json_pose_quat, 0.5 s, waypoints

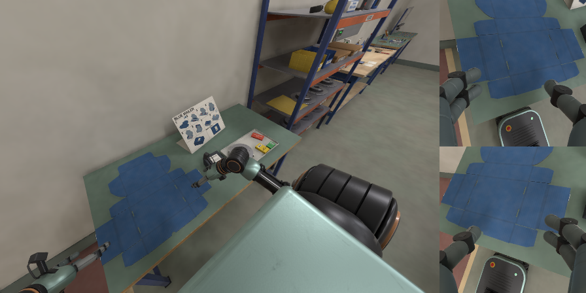R 443 -219 1076, 53 37 -77, 33 -92 -22, 80, tips 0 -49 145, 12 48 147, -12 48 147. L 442 212 1078, 53 -37 -76, -33 -92 22, 79, tips 0 49 145, 12 -47 147, -12 -47 147. Base. Head -40 46. Camera 113 -52 1650, 53 -45 -72, -64 -77 0
{"right": {"position": [0.443, -0.219, 1.076], "rotation": [0.157, -0.931, -0.123, -0.305], "gripper": 0.080, "thumb": [0.000, -0.049, 0.145], "index": [0.012, 0.048, 0.147], "middle": [-0.012, 0.048, 0.147]}, "left": {"position": [0.442, 0.212, 1.078], "rotation": [0.159, 0.931, -0.124, 0.305], "gripper": 0.079, "thumb": [0.000, 0.049, 0.145], "index": [0.012, -0.047, 0.147], "middle": [-0.012, -0.047, 0.147]}, "base": [0.000, 0.000, 0.000], "head": [-0.699, 0.799]}

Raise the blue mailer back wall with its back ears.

{"right": {"position": [0.447, -0.217, 1.074], "rotation": [0.157, -0.931, -0.123, -0.306], "thumb": [0.000, -0.049, 0.146]}, "left": {"position": [0.447, 0.215, 1.076], "rotation": [0.159, 0.931, -0.123, 0.304], "gripper": 0.080, "index": [0.012, -0.048, 0.147], "middle": [-0.012, -0.048, 0.147]}, "head": [-0.697, 0.799]}
